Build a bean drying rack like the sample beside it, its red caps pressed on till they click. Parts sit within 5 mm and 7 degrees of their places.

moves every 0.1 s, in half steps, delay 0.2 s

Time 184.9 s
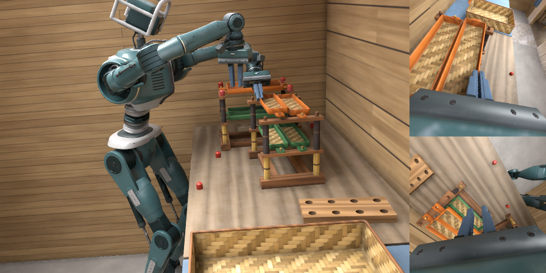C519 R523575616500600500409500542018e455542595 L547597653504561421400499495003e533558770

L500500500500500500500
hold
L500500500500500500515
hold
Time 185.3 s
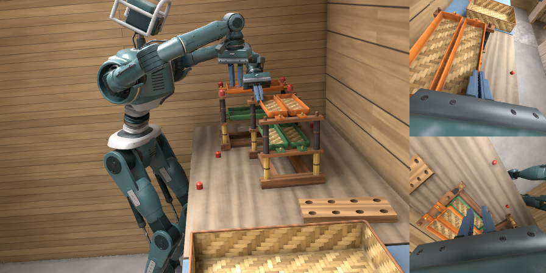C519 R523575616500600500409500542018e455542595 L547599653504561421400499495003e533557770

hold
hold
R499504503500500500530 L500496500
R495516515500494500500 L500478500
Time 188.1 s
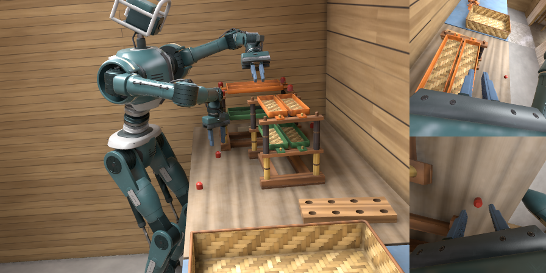C519 R502653683500600500415500447048e478578615 L547578653504561421400499495018e532549770

R500552500
R500544500
R500528500
R500514500
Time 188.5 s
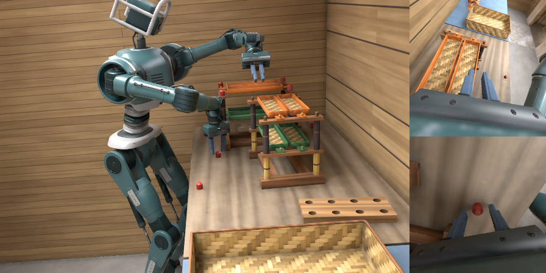C519 R502663683499600500415499447048e477584616 L547578653504562421400499495018e532549770

hold
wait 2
R500498500500500500460
R500500500500500500460
R500500500500500500460
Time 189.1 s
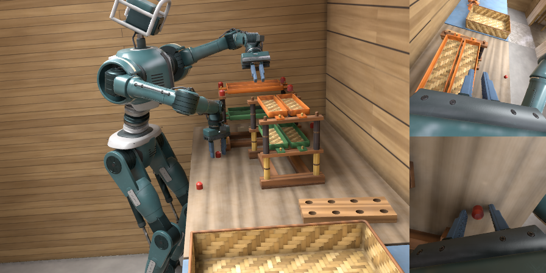C519 R502665683500600500415500447048e477585617 L547578653504561421400499495018e532549770

R500500500500500500462
hold
hold
L498500508504502500500
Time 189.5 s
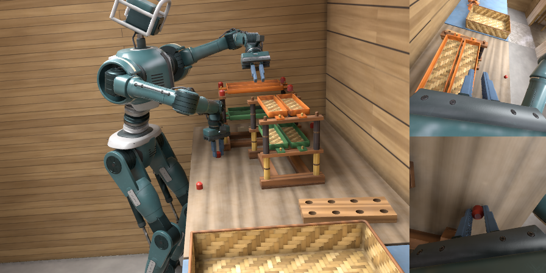C519 R502665683500600500415500447023e477585616 L547578653504561421400499495018e532549770

L492500524514508500500
R500488500 L482500550526514500500
R499468498 L472502579539520499500
R502452480500508500500 L466502600548526498500
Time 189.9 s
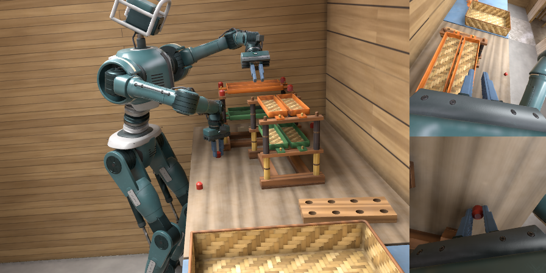C519 R502665683500600500415500447022e477585616 L546578656501565424400499498018e531549770

R507444448500522500500 L464500608553528495500e483464518
R516440421500540500500 L464500611554530492500e482462516
R525442408500552500500 L465498612555530489500e481464515
R538434426500558500500 L471498608551528487500e482468513
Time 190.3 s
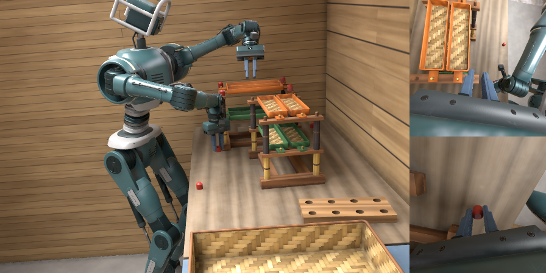C519 R503654675500600500409500458022e473577607 L538578679492589455402500518018e528541776

R552416462500558500500 L476498596545524486500e482472513
R561402495498556501500 L481498578536518486500
R562398515498552501500 L487498554525512491500
R559396519500548500500 L493498530516508495500
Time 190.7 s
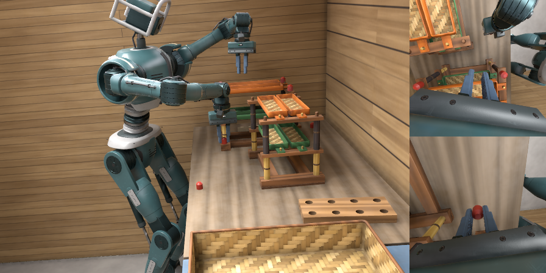C519 R513637663500600500400500500022e470568603 L532578701496599490407500537018e524536779

R554396513500548500500e518442536
R552396512500546500500
R551396517500544500500 L500500500
R552412526500540500500
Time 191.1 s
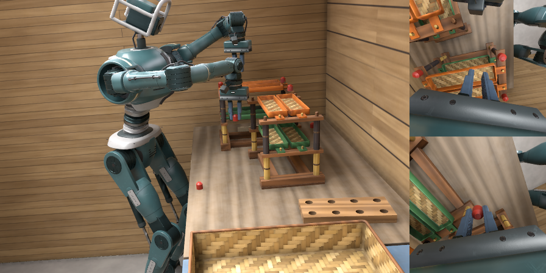C519 R524616666499600500406499533022e474559610 L531577706500600500409500542018e523535780

R553438535499532498500
R546462535499524498500
R536478527499518498500
R522488517502510499500
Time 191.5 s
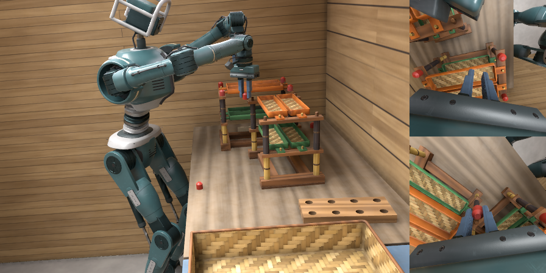C519 R536597671499600500420499560022e479550623 L531577706500600500409500542018e523535780

R510496508
R503500501500500500500
hold
hold
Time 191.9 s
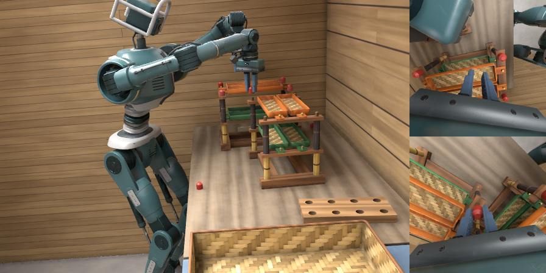C519 R541594675500600500426500567022e482549631 L531577706500600500409500542018e523535780

R502514499
R502524499
R502524499
R502518499499500498500
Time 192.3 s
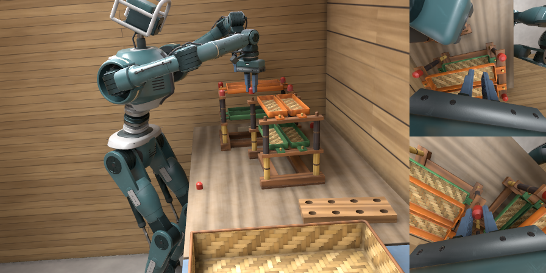C519 R541596675499600500426500567022e482550630 L531577706500600500409500542018e523535780

R500518500
R500520500
R500514500
hold
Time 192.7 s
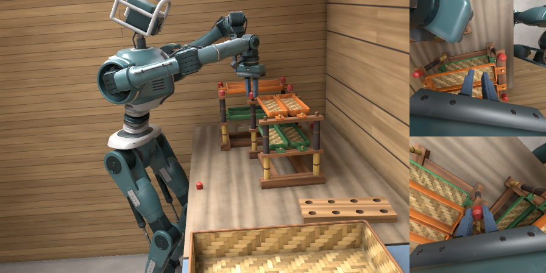C519 R541600675500600499426501567022e482552629 L531577706500600500409500542018e523535780

hold
R500508500
R500514500498500501500
R500520500
R500526500
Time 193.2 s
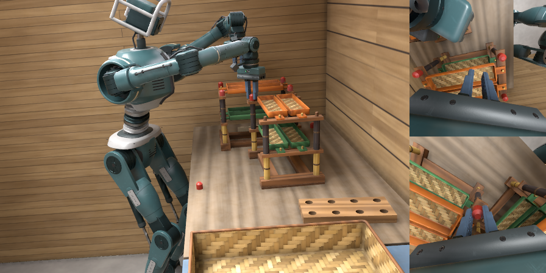C519 R542601675500600500426501567022e482552629 L531577706500600500409500542018e523535780

R500528500
R501528497
hold
hold
